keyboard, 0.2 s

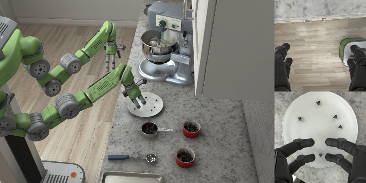R -23 1090 1148, 28 95 14, 46 0 -89, 20, tips 19 -18 130, 18 18 131, -18 18 131, -18 -18 131. L -186 1105 1547, 3 100 1, -21 2 -98, 126, tips 18 74 147, 18 -74 147, -18 -74 147, -18 74 147. Camera 1136, -2 66 75, 100 3 0

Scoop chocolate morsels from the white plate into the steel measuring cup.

R> a5 f3 s2 k1 j2 x1
